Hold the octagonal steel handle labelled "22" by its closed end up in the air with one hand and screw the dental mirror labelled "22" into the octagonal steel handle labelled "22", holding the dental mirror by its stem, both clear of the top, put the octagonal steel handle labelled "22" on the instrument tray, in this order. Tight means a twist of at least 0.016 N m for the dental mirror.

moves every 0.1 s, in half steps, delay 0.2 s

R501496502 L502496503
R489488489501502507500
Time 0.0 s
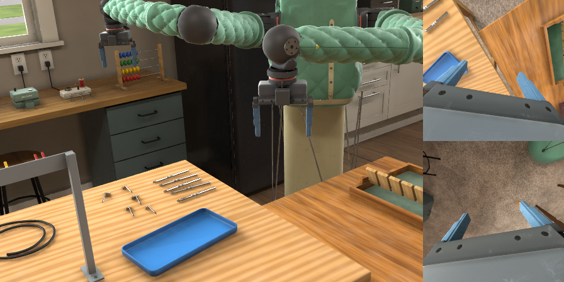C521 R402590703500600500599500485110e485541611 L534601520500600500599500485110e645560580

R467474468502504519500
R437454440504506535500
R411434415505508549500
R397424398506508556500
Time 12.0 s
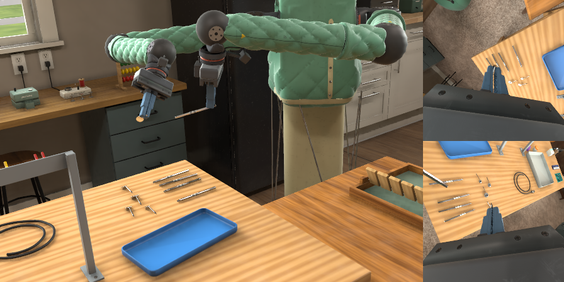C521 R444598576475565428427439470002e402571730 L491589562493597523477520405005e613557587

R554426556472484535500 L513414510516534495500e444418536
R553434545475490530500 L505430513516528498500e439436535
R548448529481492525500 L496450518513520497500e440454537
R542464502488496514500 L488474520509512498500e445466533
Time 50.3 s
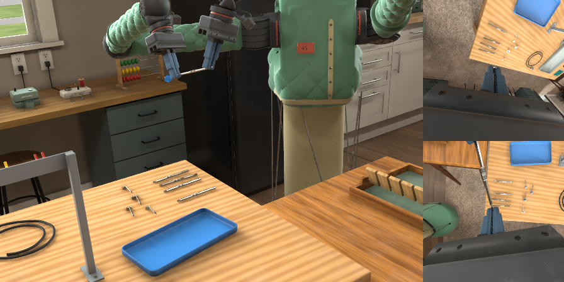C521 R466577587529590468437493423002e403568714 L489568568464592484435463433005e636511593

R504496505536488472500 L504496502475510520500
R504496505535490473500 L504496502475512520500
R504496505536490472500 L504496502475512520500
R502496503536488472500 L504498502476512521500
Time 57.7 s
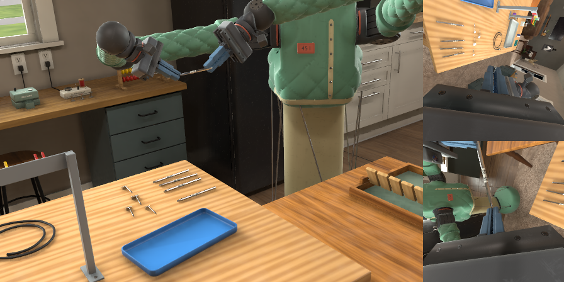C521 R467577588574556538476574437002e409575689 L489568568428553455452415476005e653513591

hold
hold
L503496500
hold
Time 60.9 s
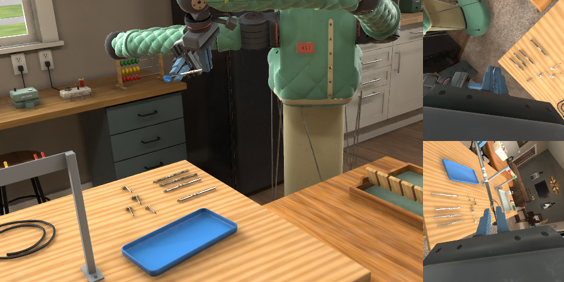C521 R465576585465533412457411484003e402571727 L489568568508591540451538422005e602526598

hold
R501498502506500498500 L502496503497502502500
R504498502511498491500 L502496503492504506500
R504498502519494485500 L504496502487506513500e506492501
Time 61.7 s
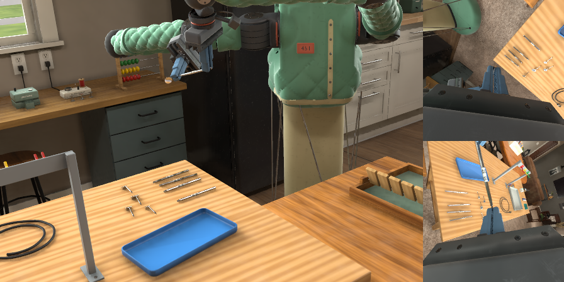C521 R465577585478554419446424464002e402568728 L489568568499596527444522420005e611520596

R504500502535490473500 L503498500475510517500
R504498502535488473500 L504496502474510518500
R504496505535488473500 L502496503475510520500e528490496
R505496503535490473500 L504496502476510519500
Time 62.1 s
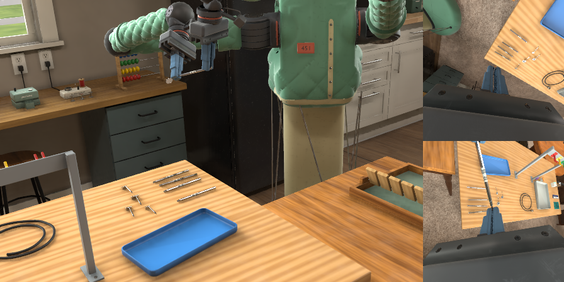C521 R465577586498576435437449442002e402567724 L489568568486599509438498422005e621517594

R505496503535488473500 L504496502476510519500
R505496503535488473500 L504498502476510519500
R505498503535488473500 L504498502476510519500
R504496505533488471500 L504498502476510519500e525496496
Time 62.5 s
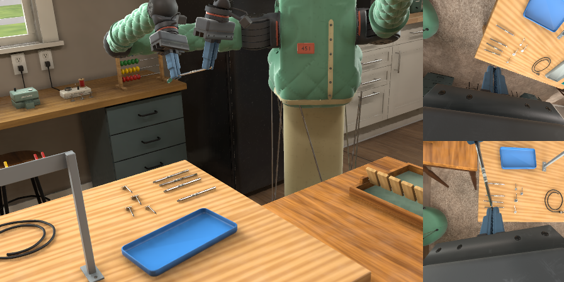C521 R466577586520588457435479427002e403568717 L489568568472596493435476428005e631513594

R504496505533488471500 L504496502475508520500
R504496505535490473500 L502496503476508519500
R504496505535490473500e509506450 L504496502476510519500
R504496502533488474500 L503496500476510519500
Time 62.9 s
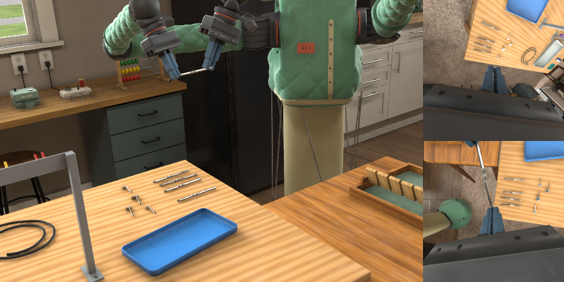C521 R466577587541589483441512420002e404569708 L489568568458588478436454439005e639509594

R505496503533488474500 L504496502476510519500
R504496505535488473500 L502496503478510520500
R504496505535488473500 L502496503476510521500e516506495
R504496505535488473500 L504496502476510521500
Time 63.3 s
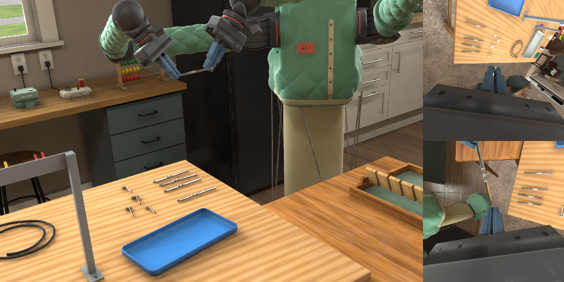C521 R467577587559580509453543423002e406570700 L489568568445576466440436452005e645508594

R504496505533488474500 L504496505478510520500
R504496505530490477500 L505496503481510518500
R502496503524492481500 L504496502485508514500
R501496502514494489511 L502496503490506510500e500522490
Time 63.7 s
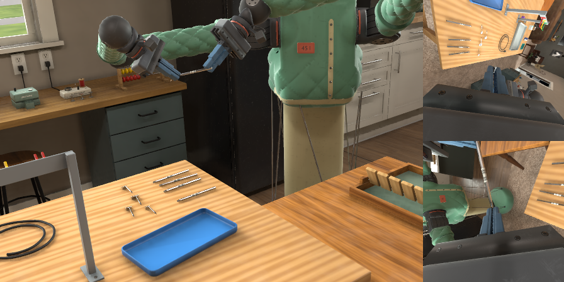C521 R467577588571562532471569434002e408573691 L489568568433561458448421468005e651508593

hold
hold
R504496505500500500500
R504496502494502505500 L504496502505498496500
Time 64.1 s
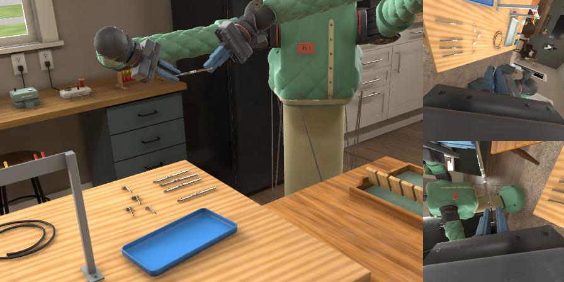C521 R467577588574556538476574437013e409574689 L489568568429556457450417473005e652509592

R503498500481506515500 L504498499511494489500
R500498500465512527500 L503496500522490480500
R500498500452518540500 L501496504533488471500
R500498500443520547500e483474556 L502496506541486468500
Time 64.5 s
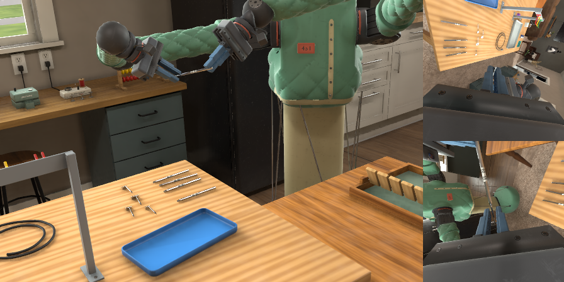C521 R467577588569567527466563430013e408573693 L489568567435565460445424464005e649505594

R500498497441520548500 L504498505542486467500
R499496496439520548500 L504498502542486467500
R499498493439520548500 L503498500542486467500
R498496497439522548500 L503498500542486467500e413536499
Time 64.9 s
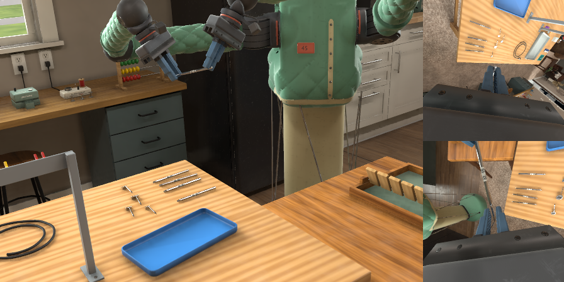C521 R467578587542589485442514420013e404568708 L489568568457588478435453440005e639507595

R499494498440522550500 L502498503541486465500
R497492500440522550500 L502496506540486466500
R500494500442520546500 L502498503538486468500
R502494499445518543500 L503498500537486469500e403546512
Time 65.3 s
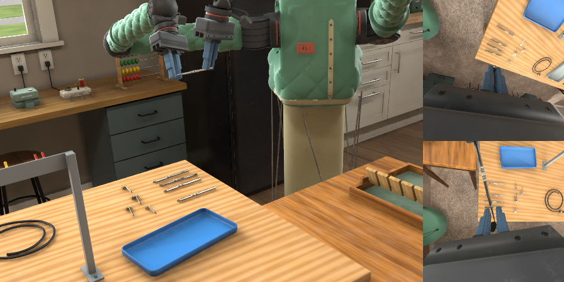C521 R465577586504581442435458436013e402567722 L489568568482598504436491424005e624512596

R502494499449518542500 L504498502536486472500
R502494499451516541500 L504498502535488473500
R503492500456514535500 L504498502529490475500
R501492502467512526500 L502498503521494481500
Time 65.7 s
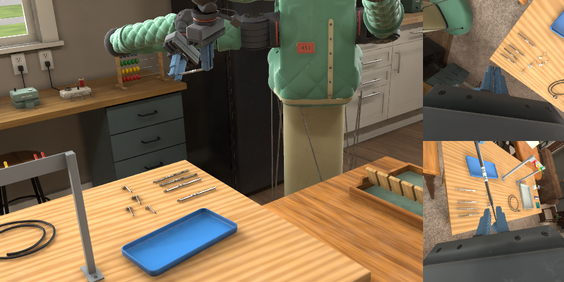C521 R465577585475551418448421468013e402569727 L489568568501595530445526421005e608520597

R502494503481506515500 L504496505511496491500e446524515
L505498503505498496500
L505494503
hold
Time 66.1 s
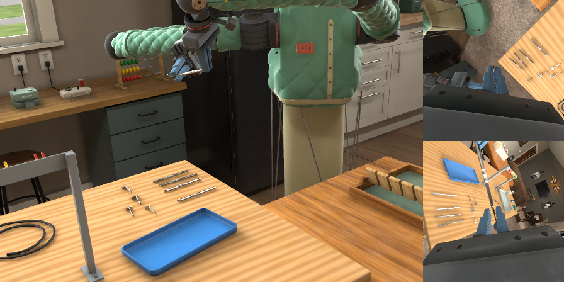C521 R465576585465533412457411484013e402571727 L489568568508591540451539422005e601523599

hold
hold
R501496502500500500487
hold
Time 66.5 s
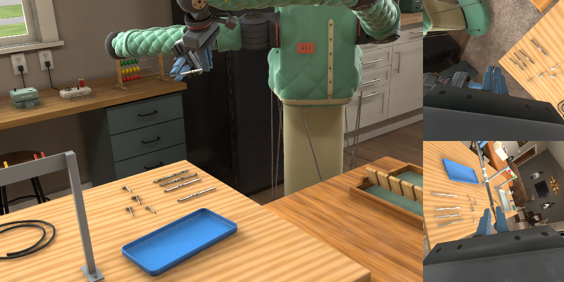C521 R465576585465533412457411484013e402571727 L489568568509591540451539422005e601523600

hold
hold
R503498500503500498500 L504498502497502502500
R501498502511498491500 L504498502492502506500
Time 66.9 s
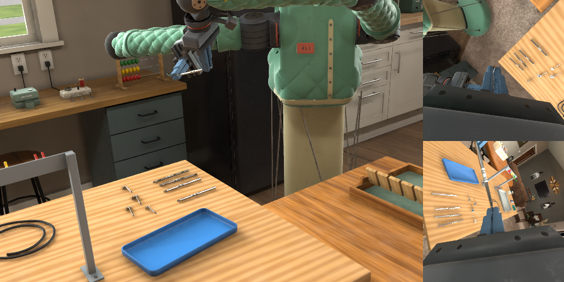C521 R465576585465533412457411484002e402571727 L489568568509591540451539422005e601523600

R501498502520494484500 L504496502486504511500
R504498502528490478500 L504494502480508516500
R505498503533490474500 L504494502476510519500
R504498502535490473500 L504496502475510520500
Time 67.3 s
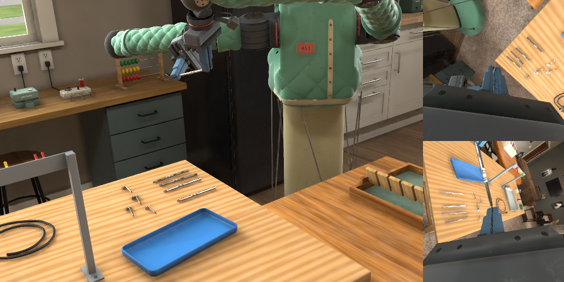C521 R465577585474548416449419470002e402569728 L489568568502595531446527420005e607520598

R504498502535490473500 L504498502476510519500e525486496
R504498502535488473500e500492480 L504498502476510519500
R502498503535488473500 L504496502475510517500
R504496505535490473500 L504496502475510517500
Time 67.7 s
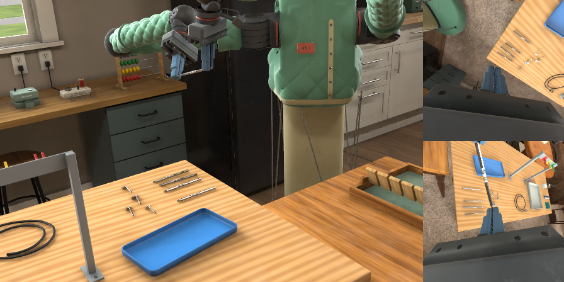C521 R465577586493571430438442447002e402568725 L489568568489598514439504421005e618514596

R505498503536490472500 L504496502476510519500
R505496503535488473500 L506496501475510520500
R505496503535488473500 L504498502476510519500
R505496503535488473500 L504496502476508519500e523494500
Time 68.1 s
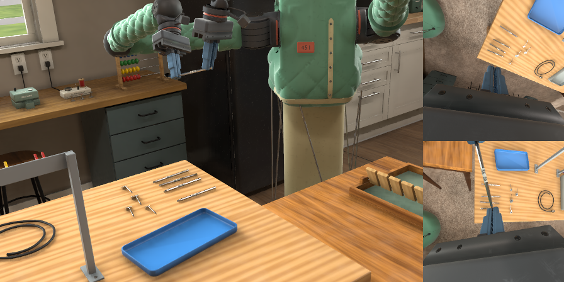C521 R466577586514586451435471430002e402567719 L489568568475597497435481426005e628510595

R504496505535488473500e505502455 L503496500476508519500e503500500
R504496505533488471500 L504496502475510520500
R504494505535490473500 L504496502475510520500e523498494
R505496503535488473500 L506496501476510519500
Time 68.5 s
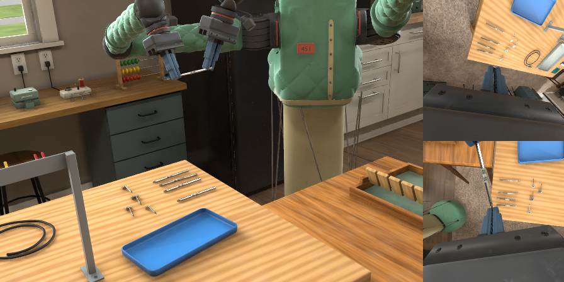C521 R466577587536590476439504421002e403567711 L489568568462591482435460436005e636507596

R504496505535488473500 L504496502476510519500
R504498505535488473500 L504498502475510520500
R504496505533488474500 L504496502478510520500e517500499
R504496505533488474500 L504496502478510520500
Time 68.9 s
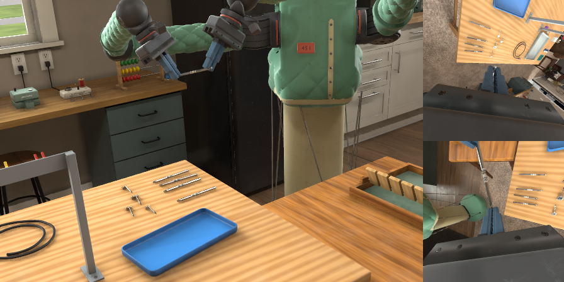C521 R467577587555583503450536421002e405568702 L489568568448579469439440449005e643503596

R504496505535488473500 L504494502476510519500
R504494505535488473500 L504494502475510520500
R502496503530490477500 L505498503481508518500
R502498503524492481500 L505498503484508515500
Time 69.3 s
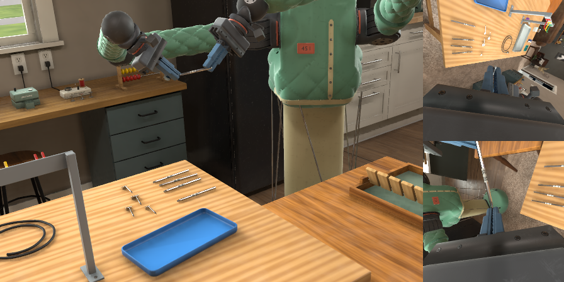C521 R467577588569567527466563430002e408572693 L489568568436565459445424465005e648501597

R502496503514494489511 L504496502490506510500e500522487
R502496503506498495500
hold
hold
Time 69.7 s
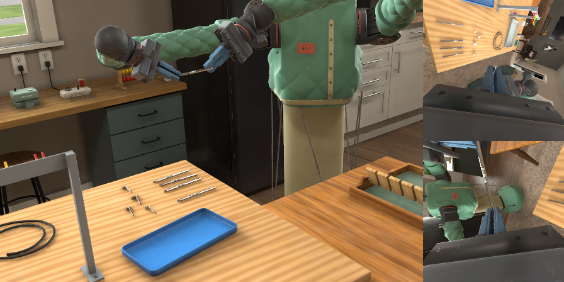C521 R467577588574556538476574438013e409573690 L489568568430557457450418473005e651503595

R503496500492502506500 L502498503505498496500
R502498499481506515500 L503498500513496490500
R502498499465512527500 L501496502522492480500e462498504
R501498502452516540500 L502494503532488473500e456528489
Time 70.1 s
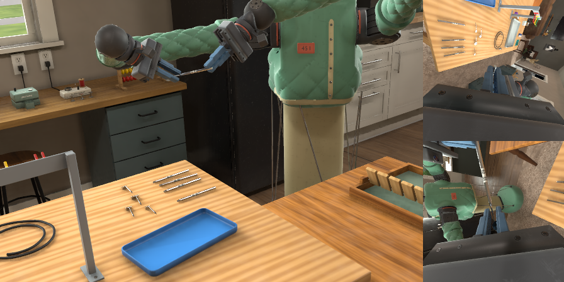C521 R467577588573559535473571435013e409573690 L489568568431559458449419471005e651503596

R500498500445520546500 L504496505538486468500
R500498497441520548500 L505498503542486467500
R499496496440520550500 L504498502542486467500
R499496496439520548500 L501498502542486467500
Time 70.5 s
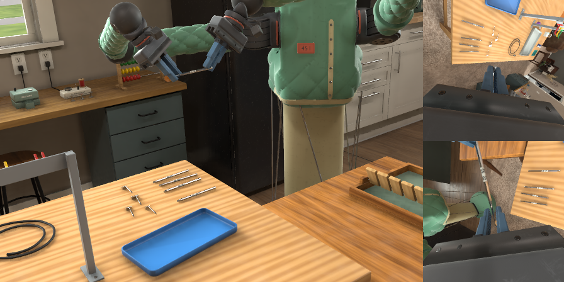C521 R467578587550586496446528421013e405569704 L489568568451583472437445445005e642505596

R498496497439522548500 L501498502541484465500
R499494498439522548500 L502498503541484465500e407536504
R499494498441520548500 L502496503540486466500
R499494498443520547500 L504496502541486468500
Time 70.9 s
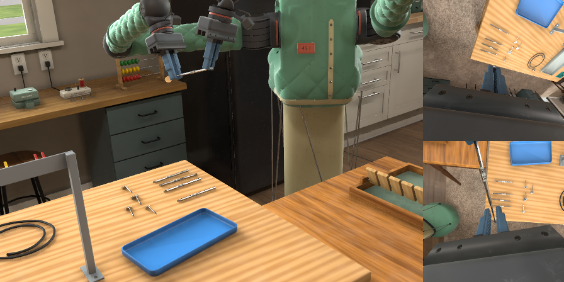C521 R466578586514586452434472430013e402567719 L489568568476597497435481427005e628510595

R500494497443518544500 L504498502539486469500
R502494499446518542500 L504498502535488470500e404546517
R501492502451518541500 L502498503533490471500
R501490502458514533500 L502496503527490476500
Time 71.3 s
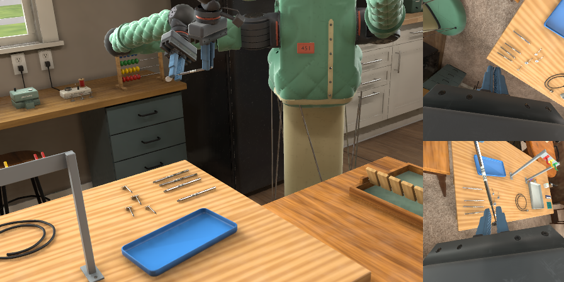C521 R465577585481559421444428460013e402568727 L489568568498597525442519421005e611518597

R503494500467510526500 L502498503522492483500
R503494500480506516500 L504498502513496490500
R504494502
hold
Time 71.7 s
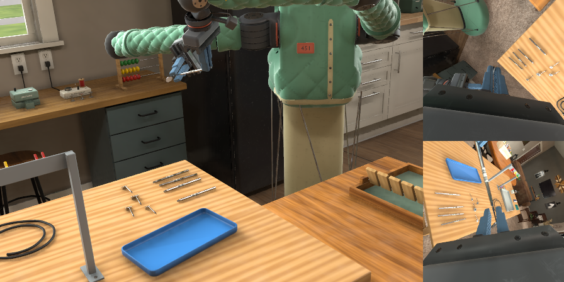C521 R465576585466534412456412483013e402571727 L489568568508591540450539422005e601524599

R502496503
L502496503
hold
hold
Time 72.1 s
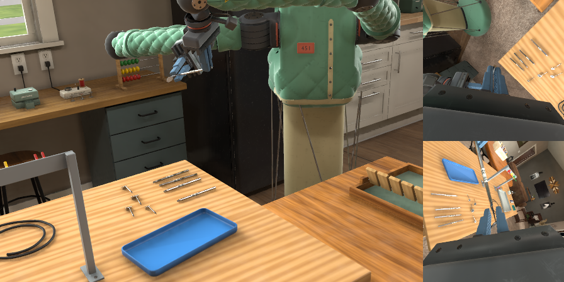C521 R465576585465533412457411484013e402571727 L489568568508591540450539422005e601524599

L504496502
hold
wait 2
R501496502500500500487
hold
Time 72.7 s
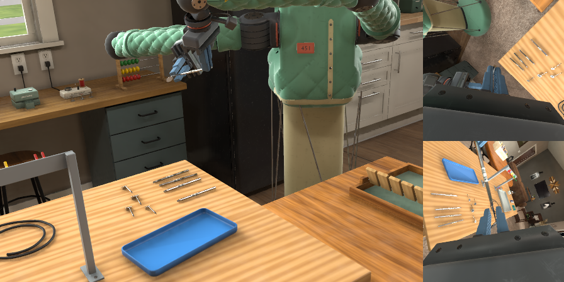C521 R465576585465533412457411484013e402571727 L489568568508591540450539422005e601524599

hold
R504496502
R504496502503500498500 L505496503497500502500
R504498502511496491500 L504496505492502506500
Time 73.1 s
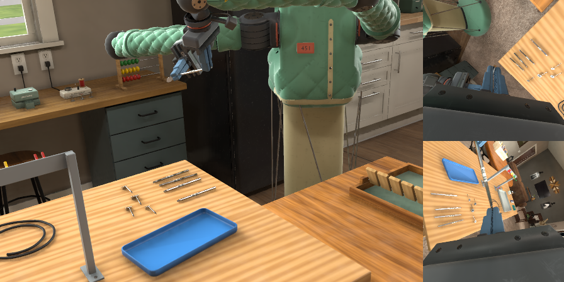C521 R465576585465533412457411484002e402571727 L489568568509591540450539422005e601524599

R504498502520494484500 L502496503486504511500e504492502
R504498502528492478500 L502496503480506516500
R504498502533488474500 L504496502476508519500
R504498502535488473500 L504496502475510520500
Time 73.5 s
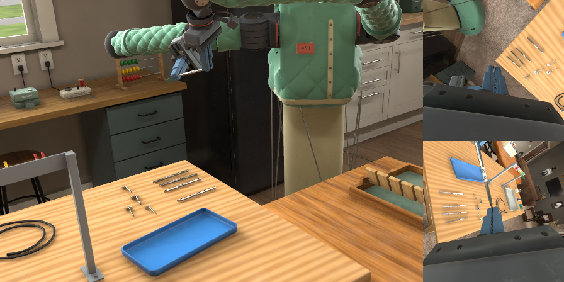C521 R465577585473548417449420470002e402569727 L489568568502595531446527420005e607520598

R504496502535490473500e500490484 L504496502476510519500e525486496
R504498502535488473500 L504498502475510517500
R505498503535488473500 L502498503475510517500
R505498503533490471500 L502498503476510519500
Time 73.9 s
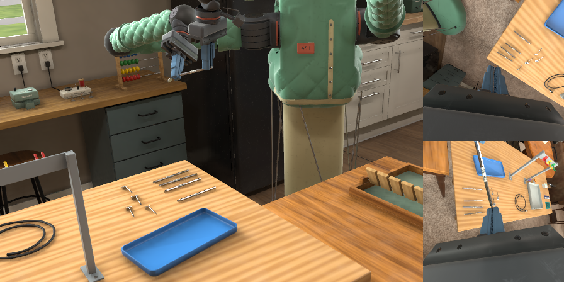C521 R465577586492571430438442447002e402567725 L489568568489598514439504421005e618514597

R505496503533490471500 L504496502476510519500
R505496503535488473500 L504496502475510520500e528490496
R505496503535488473500 L504496502475510520500
R505496503535488473500 L504498502476508519500
